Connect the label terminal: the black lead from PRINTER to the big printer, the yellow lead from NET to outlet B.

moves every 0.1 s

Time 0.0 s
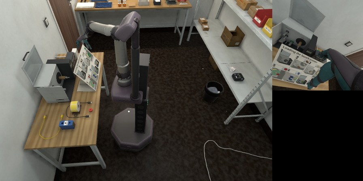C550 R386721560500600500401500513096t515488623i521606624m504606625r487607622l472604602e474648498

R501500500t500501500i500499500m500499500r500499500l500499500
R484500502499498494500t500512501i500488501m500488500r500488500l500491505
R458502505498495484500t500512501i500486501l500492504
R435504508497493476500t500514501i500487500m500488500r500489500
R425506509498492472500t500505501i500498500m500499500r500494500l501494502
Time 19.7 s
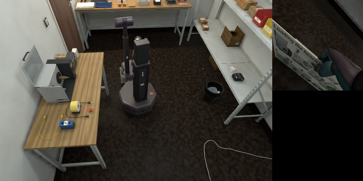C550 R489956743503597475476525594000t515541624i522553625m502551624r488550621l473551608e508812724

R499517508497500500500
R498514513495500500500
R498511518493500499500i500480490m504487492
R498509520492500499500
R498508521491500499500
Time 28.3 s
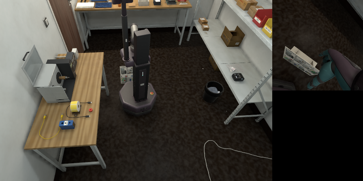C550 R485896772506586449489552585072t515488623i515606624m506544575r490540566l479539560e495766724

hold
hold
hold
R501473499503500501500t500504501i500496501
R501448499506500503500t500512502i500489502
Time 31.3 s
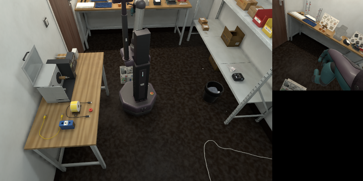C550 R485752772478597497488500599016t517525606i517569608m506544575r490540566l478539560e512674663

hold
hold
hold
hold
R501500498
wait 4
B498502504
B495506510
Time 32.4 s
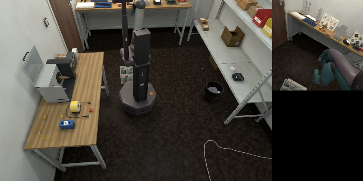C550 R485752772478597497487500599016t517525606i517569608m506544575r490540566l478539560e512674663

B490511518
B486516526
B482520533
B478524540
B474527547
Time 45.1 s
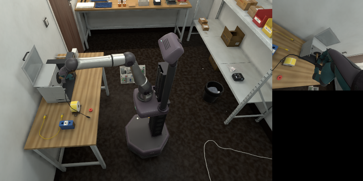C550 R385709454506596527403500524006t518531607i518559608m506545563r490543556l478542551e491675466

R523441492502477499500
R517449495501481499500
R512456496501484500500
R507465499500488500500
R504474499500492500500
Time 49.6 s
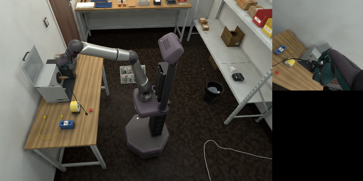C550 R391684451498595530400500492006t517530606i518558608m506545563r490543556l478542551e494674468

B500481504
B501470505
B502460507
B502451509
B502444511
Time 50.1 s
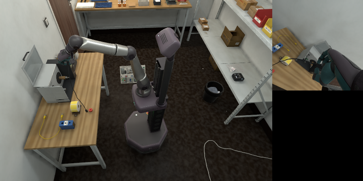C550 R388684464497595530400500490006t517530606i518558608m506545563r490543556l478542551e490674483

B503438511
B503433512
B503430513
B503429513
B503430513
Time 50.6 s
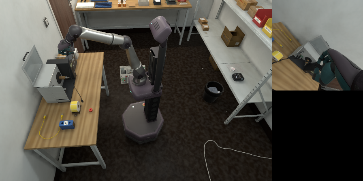C550 R381684488496595530401500486006t517530606i518558608m506545563r490543556l478542551e481674515

B503432513
B503436512
B503442511
Rt499502499i501493496 B502449509
B501457508
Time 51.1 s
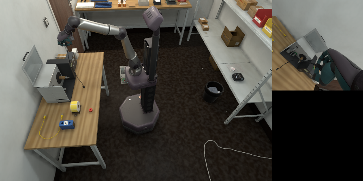C550 R371684516495595529402500481006t517530606i518558608m506545563r490543556l478542551e471674543

B501466506
B501476504
B501487502
hold
hold
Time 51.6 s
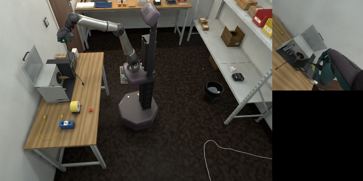C550 R368684525494595529402500480006t517530607i518558608m506545563r490543556l478542551e468674553

hold
hold
hold
hold
hold
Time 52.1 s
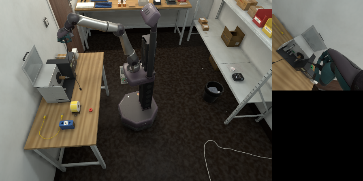C550 R368684524494595530402500480006t517530607i518558608m506545563r490543556l478542551e468674553

hold
hold
hold
hold
hold
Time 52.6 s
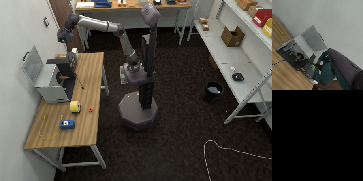C550 R368684524494595530402500480006t517530607i518558608m506545563r490543556l478542551e468674553

hold
hold
hold
R503499503500498500500
R505499505500496500500
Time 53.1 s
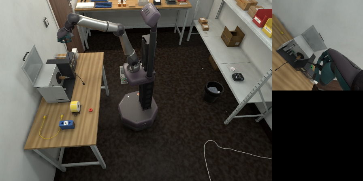C550 R368684524494595530402500480006t517530607i518558608m506545563r490543556l478542551e468674553

R507499508500494500500
R509499510500492500500
R510499511500491500500
R511499511500490500500
R512499511499490501500
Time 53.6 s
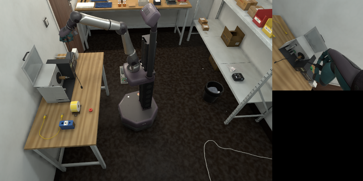C550 R371684527491595529404500471006t517530607i518558608m506545563r490543556l478542551e474672557

R511499512499489501500
R511499512500490500500
R511500512500490500500
R511506512500490500500
R511512512500490500500
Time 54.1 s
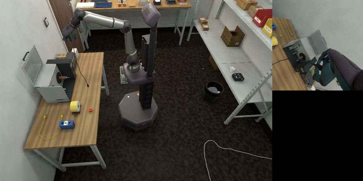C550 R375684532486595527411500455006t517530607i518558608m506545563r490543556l478542551e481670560

R510519511500491500500
R508524509500493500500
R505528506
R502530505499498500500
R501529505
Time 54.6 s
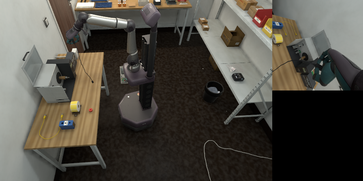C550 R377694535484595526415500447006t517530607i518558608m506545563r490543556l478542551e489669561

R500527508
R499527514499500499500
R497530520498500499500
R495535527498500499500
R494539532497500499500
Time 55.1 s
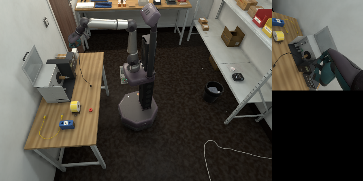C550 R376707540485596524415500447006t517530607i518558608m506545563r490543556l478542551e492669561

R494544538497500498500
R493549542497500498500
R492551545497500498500
R492552546497499498500
R492552546496497498500
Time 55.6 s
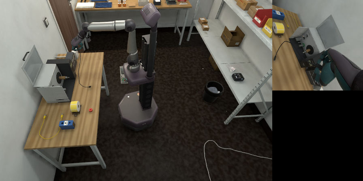C550 R373727557488597520415500447006t517530607i518558608m506545563r490543556l478542551e488669562

R492553545496495498500
R492554544496492498500
R492554543497489498500
R491555542497484498500
R491555541497480498500
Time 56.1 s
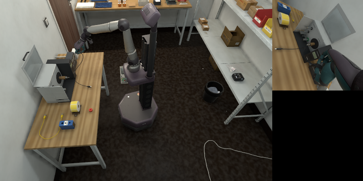C550 R369749574489598514423500436006t517530607i518558608m506545563r490543556l478542551e475672568

R490556540497476498500
R490556539498473498500e450528548
R490557538498471498500
R491558537498470497500
R492558534498471497500
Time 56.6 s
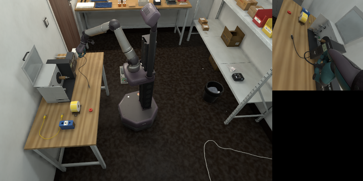C550 R364773590489599506452500412006t517530607i518558608m506545563r490543556l478542551e454683586

R492558531498472496500
R493557528499475496500
R494556524499477496500
R495556520499479496500
R496554516500481495500
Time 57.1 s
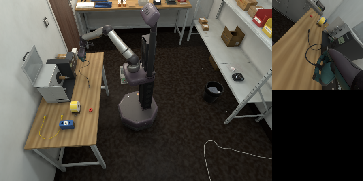C550 R360797601494600500486500401006t517530607i518558608m506545563r490543556l478542551e436705600

R497549513500483495500
R498542510501486496500
R499533507500490497500
R500524505501493498500
R500514502
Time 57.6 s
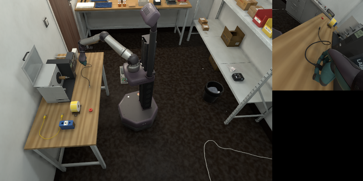C550 R359815606500600500506500400006t517530607i518558608m506545563r490543556l478542551e426723604

hold
R501501499500499500500
R501499500
hold
hold
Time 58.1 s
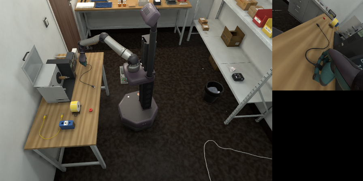C550 R359816606500600500508500400006t517530607i518558608m506545563r490543556l478542551e425725604

hold
hold
hold
R501499498
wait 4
R501503498500501499500
R501508497499502497500
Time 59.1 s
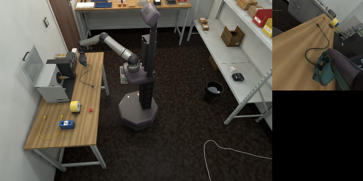C550 R359816606500600500508500400006t517530607i518558608m506545563r490543556l478542551e425725604

R501512497499503496500
R501512497499503495500
R501508498
hold
hold
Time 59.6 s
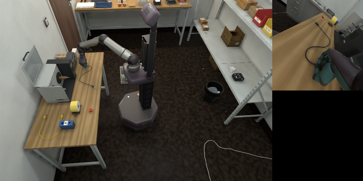C550 R359821605506600499504499400006t517530607i518558608m506545563r490543556l478542551e423729604

hold
Rt500501499i501495498
Ri500498499
Rt500499500i500501500
Rt500496501i500503500
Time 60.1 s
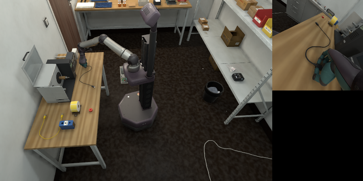C550 R359821605506600499504499400008t517529607i518559608m506545563r490543556l478542551e423729604

Rt499494501i499505500
Rt499491501i498512499m500499505r500500503l500499504
Rt499491501i499509500m500498507r500499504l500499503
Rt500493500m500498507r500498507l501498505
Rt500496499m500500506l500500503
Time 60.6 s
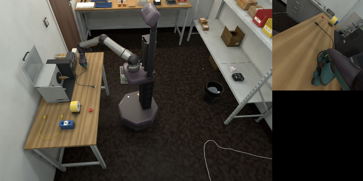C550 R359821605506600499504499400022t516519607i517570608m506543570r490541562l478540555e423729603

Rm500501504r500500503l500501503
Rt500499499m500501503r500500502l500500503
Rt501500499r500500502l500500502
Rt501504500r500499502l501498502
Rt500504500
Rl501499501
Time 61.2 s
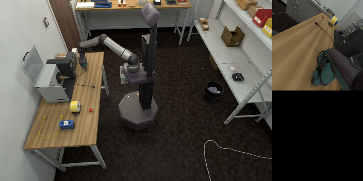C550 R359821605506600499504499400021t517521606i517570608m506544574r490540566l479539559e423729604

R501493499t500503500
R501483499i500497499
R501471500t500504499i501494498m500500497r500500497l500500498
R501461500t500501500i500501500m500500501r500500501l500501500
R501453500i500503500m500500501r500500501l500500501
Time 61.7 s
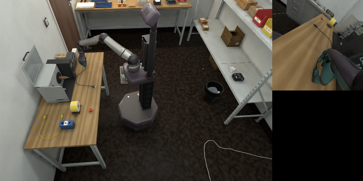C550 R359813605506600499504499400015t517525606i518567607m506544573r490540564l479539558e425725603

R501445499i499503501
R501451499e507478492
R501467499
hold
hold
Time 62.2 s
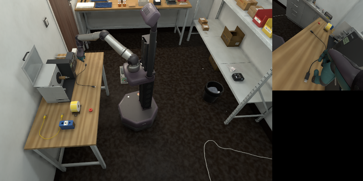C550 R359797605506600499504499400018t517524606i517570608m506544574r490540566l479539560e428717601

hold
hold
R518481501t500501500i500499500
R535463502
R550447503
R552446502
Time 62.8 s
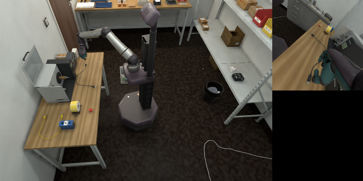C550 R367788606505600499504499400016t517525606i517569608m506544574r490540566l479539560e435706600

R537462501
R520479500
hold
hold
hold
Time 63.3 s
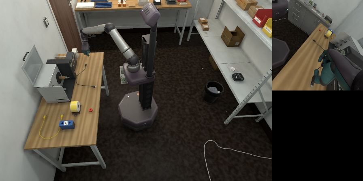C550 R377778606506600499504499400016t517525606i517569608m506544574r490540566l479539560e443697599

hold
R502495499e499496499
R501487499e499488499
R501477499e499479498
R501468500e500473499
R501467500e501471499
